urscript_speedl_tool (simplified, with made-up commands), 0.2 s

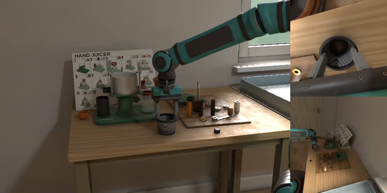R 73 436 1170, 0 100 0, -98 0 -19, 59. Camera 505, -1 29 96, 100 3 0

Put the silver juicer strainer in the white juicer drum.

speedl(in_tool([0.000, 0.001, -0.039, 0.00, 0.00, 0.00]), a=5)
rq_move(113)
